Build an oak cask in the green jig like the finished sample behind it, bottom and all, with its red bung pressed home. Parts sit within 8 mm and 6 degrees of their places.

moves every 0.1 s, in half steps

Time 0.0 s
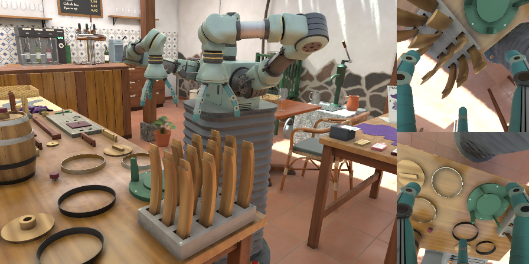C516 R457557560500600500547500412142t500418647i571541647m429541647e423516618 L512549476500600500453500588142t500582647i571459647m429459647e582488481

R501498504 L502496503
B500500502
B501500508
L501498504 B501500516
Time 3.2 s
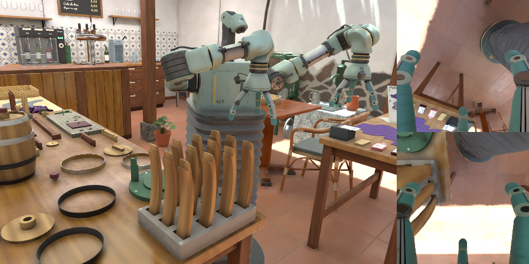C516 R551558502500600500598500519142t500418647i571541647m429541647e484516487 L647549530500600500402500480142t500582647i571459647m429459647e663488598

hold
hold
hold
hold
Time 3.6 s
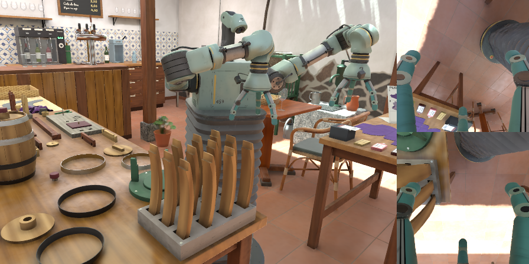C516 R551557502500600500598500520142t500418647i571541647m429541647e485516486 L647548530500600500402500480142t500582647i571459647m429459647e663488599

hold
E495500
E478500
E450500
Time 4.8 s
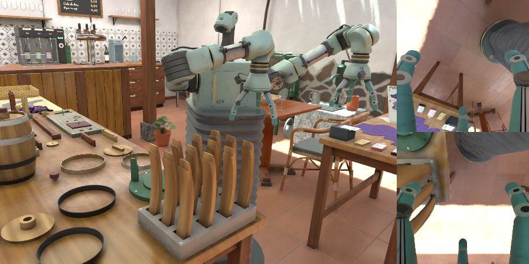C516 R551557502500600500598500520142t500418647i571541647m429541647e485516486 L647549530500600500402500480142t500582647i571459647m429459647e663488599

E400500
E434500
hold
hold
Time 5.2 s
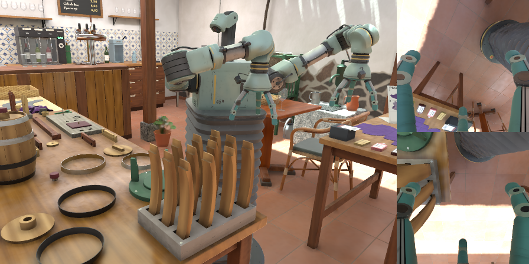C516 R551557502500600500598500520142t500418647i571541647m429541647e485516486 L647549530500600500402500480142t500582647i571459647m429459647e663488599

hold
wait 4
Rt500498499i502501499m498501499
Rt500491495i508505495m492505495
Rt500482488i517510489m483510489
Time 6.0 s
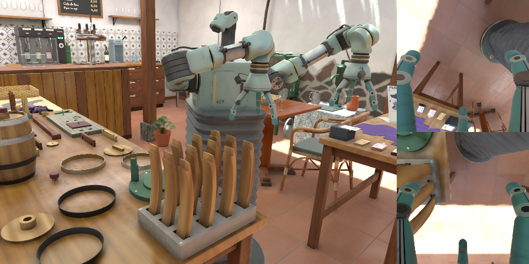C516 R551557502500600500598500520142t500417646i572541646m428541646e485516486 L647549530500600500402500480142t500582647i571459647m429459647e663488599

Rt500477484i521512485m479512485
Rt500482485i518510486m482510486
Rt500490491i510506491m490506491
hold
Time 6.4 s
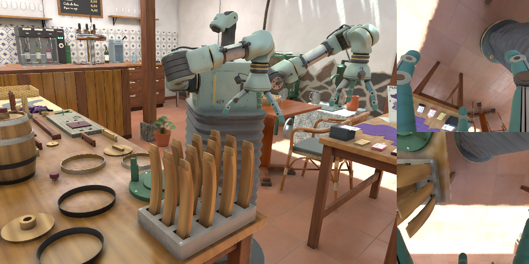C516 R551557502500600500598500520142t500392628i594554630m406554630e485516486 L647549530500600500402500480142t500582647i571459647m429459647e663488599

hold
hold
R463498497500490500500
R425498489501478498500
R384498483503466497500
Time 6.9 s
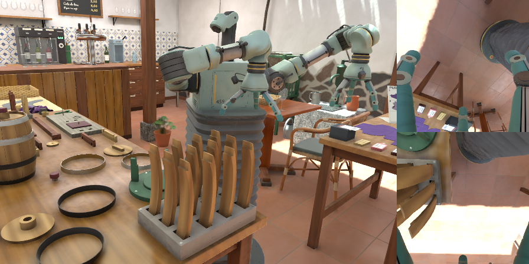C516 R549558502500600500597500522142t500391627i595555629m405555629e480516486 L647549530500600500402500480142t500582647i571459647m429459647e663488599

R361496479501458496500
R349498477501454496500
R346498477503454497500
R346498477504454498500
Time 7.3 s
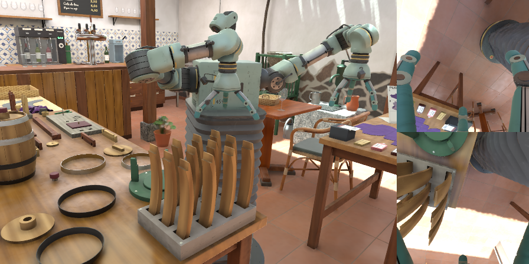C516 R522558497502600502588497548142t500391627i595555629m405555629e454517490 L647548530500600500402500480142t500582647i571459647m429459647e663488599

R346496477503452497500
R348498476503452497500
R348502476503452497500
R350514470501452498500
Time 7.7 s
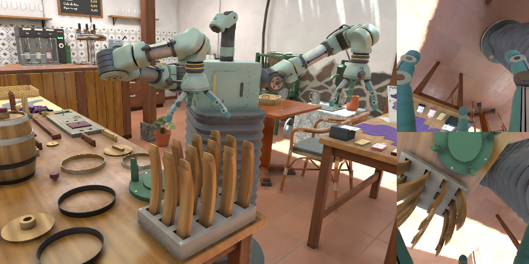C516 R496558493504600505571494571142t500391627i595555629m405555629e427517502 L647549530500600500402500480142t500582647i571459647m429459647e663488599

R355528461501450498500
R367550453501450498500
R379566445504450498500
R388580437503450500500
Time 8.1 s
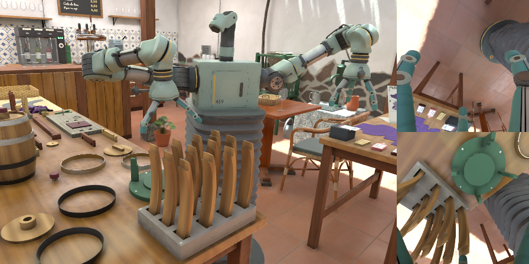C516 R473565485504600507547492588142t500391627i595555629m405555629e411522516 L647548530500600500402500480142t500582647i571459647m429459647e663488599

R394588434503450500500
R396590433503452500500
R397592436503452500500
R397592436503452500500
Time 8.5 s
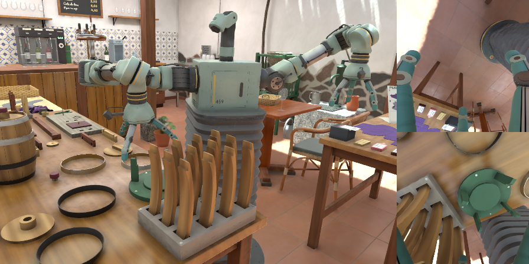C516 R455581474502599511521489597142t500391627i595555629m405555629e407527520 L647548530500600500402500480142t500582647i571459647m429459647e663488599

R398592435502452501500
R398592435502452501500
R401590435502452501500
R401588435502452501500
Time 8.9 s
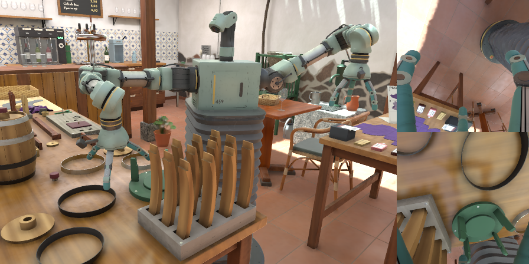C516 R439595464500599513496487599142t500391627i595555629m405555629e408532518 L647548530500600500402500480142t500582647i571459647m429459647e663488599

R404586437502454501500
R419572447502460501500
R438556458500470500500
R464532475500480500500
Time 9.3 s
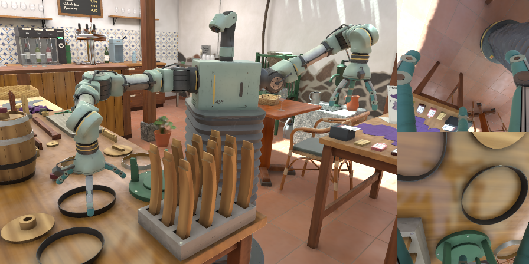C516 R423609453496599515471485595142t500391627i595555629m405555629e413537512 L647548530500600500402500480142t500582647i571459647m429459647e663488599

hold
hold
hold
hold
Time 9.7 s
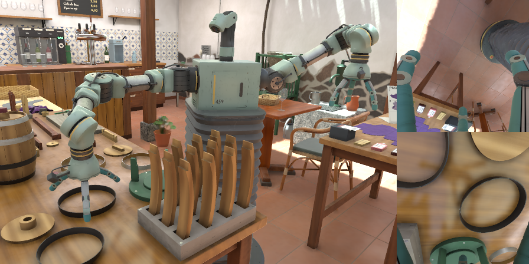C516 R420612451495599515465485592142t500391627i595555629m405555629e414538511 L647548530500600500402500480142t500582647i571459647m429459647e663488599

hold
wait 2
R503494503
hold
R502494504
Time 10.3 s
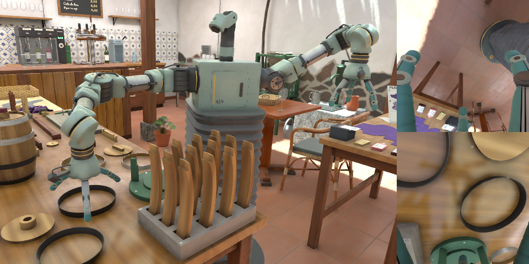C516 R420612451495599514465485593142t500391627i595555629m405555629e414538511 L647548530500600500402500480142t500582647i571459647m429459647e663488599

hold
hold
hold
R503530505
R508564509
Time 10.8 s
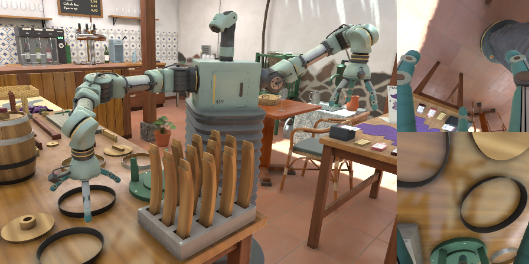C516 R420615451495599514465485593142t500391627i595555629m405555629e414538511 L647548530500600500402500480142t500582647i571459647m429459647e663488599

R511586512
R514582514
R525556532497502500500
R543528555
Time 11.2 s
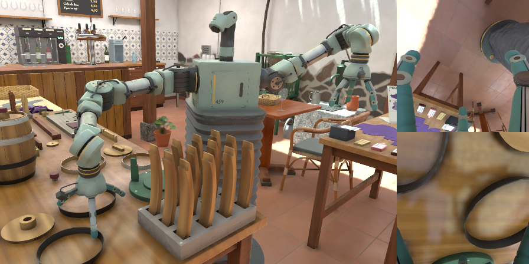C516 R424628454495599514466485593142t500391627i595555629m405555629e415545511 L647549530500600500402500480142t500582647i571459647m429459647e663488599

R556506573
R562498581
R562496581
R559494573
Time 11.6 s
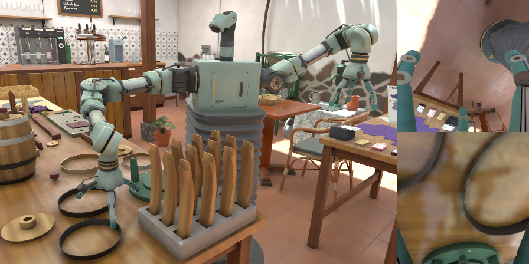C516 R434628468495599513466486593142t500391627i595555629m405555629e408545518 L647548530500600500402500480142t500582647i571459647m429459647e663488599

R543486552
R522474527
R504450493500498500500
R494430466498496499500
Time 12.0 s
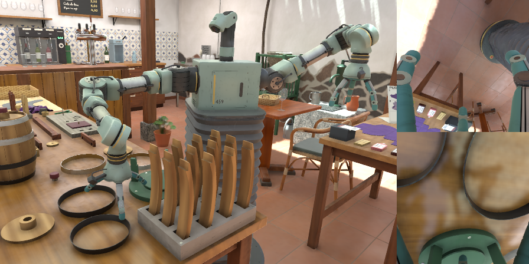C516 R438623471494599513466486593142t500391627i595555629m405555629e406543521 L647548530500600500402500480142t500582647i571459647m429459647e663488599

R495426422493494496500
R497434385490492494500e545472444
R501442359485488493500
R502446355484488494500
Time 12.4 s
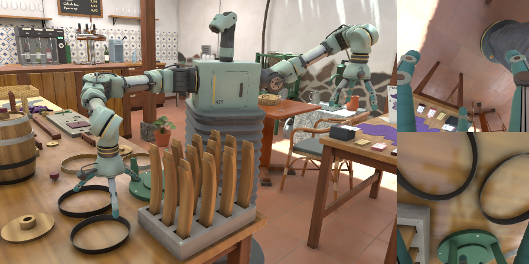C516 R437613455497600508462491592142t500391627i595555629m405555629e412539513 L647549530500600500402500480142t500582647i571459647m429459647e663489599

R502452374484490494500
R502462402487492497500
R499476442491494498500
hold
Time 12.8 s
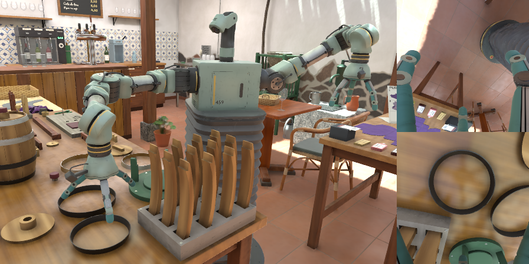C516 R438607435500600501456499590142t500391627i595555629m405555629e422537504 L647548530500600500402500480142t500582647i571459647m429459647e663489599

hold
hold
hold
hold
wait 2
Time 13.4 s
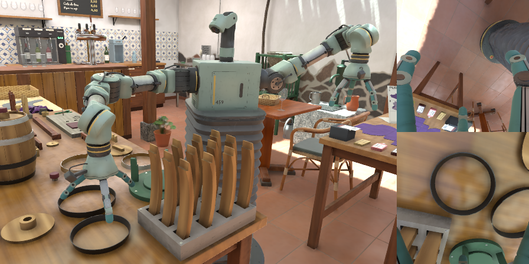C516 R437607435500600500456500590142t500391627i595555629m405555629e423537503 L647548530500600500402500480142t500582647i571459647m429459647e663489599

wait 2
R494534498500510500500t500505504i495497503m505497503
R491570492498520499500
R491594489500522500500t500505504i496497503m504497503
R491592489500518500500t500503502i496498503m504498503
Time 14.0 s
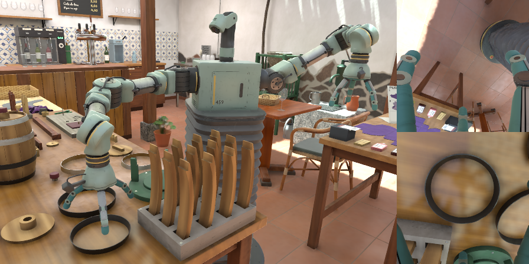C516 R436616433500600500464500593142t500396631i590552633m410552633e425542502 L647548530500600500402500480142t500582647i571459647m429459647e663489599

R495580493500512500500t500511507i485491510m515491510
R496566499t500503502i495497504m505497504
R500542503t500511507i486492508m514492508
Rt500496498i507504495m493504495
